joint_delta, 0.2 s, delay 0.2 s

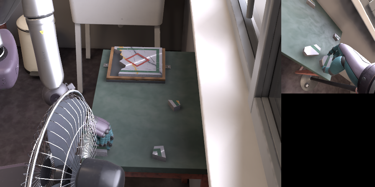R joints 46 47 -8 120 -49 -32 13, 375 -303 23, 0 -10 -99, 97 -22 2, 27, tips 15 17 124, 15 75 125, 6 44 67, -10 40 60, -21 40 54. Torso joints 694. Base. Camera 235 -1382 1052, 20 77 -60, 97 -24 1

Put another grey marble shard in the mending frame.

R503440513521472539539485t501518497i502483497m500500496r500501497l500500498 B500500500
